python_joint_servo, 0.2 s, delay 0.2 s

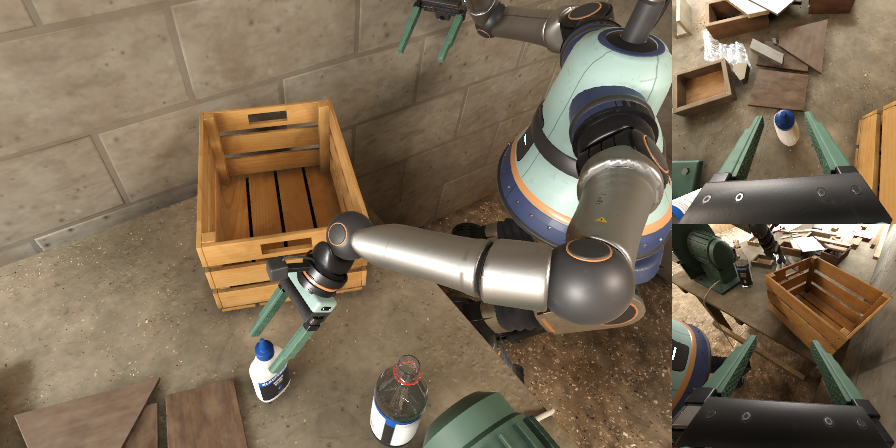R joints 60 48 -26 122 -77 82 -4, 386 -92 333, 20 78 -59, 96 -28 -5, 80. L joints -52 110 36 97 -123 61 84, 513 544 149, 45 48 -76, 73 -68 0, 60. Torso joints 225. Camera 327 827 792, 17 -65 -74, -97 -26 0
right.servo_j([1.053, 0.830, -0.447, 2.135, -1.351, 1.430, -0.071])
right.gripper.move(0.080)
left.servo_j([-0.904, 1.920, 0.631, 1.688, -2.141, 1.061, 1.468])
left.gripper.move(0.060)
torso.move(0.225)

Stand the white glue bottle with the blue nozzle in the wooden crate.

left.servo_j([-0.912, 1.948, 0.591, 1.659, -2.136, 1.012, 1.490])
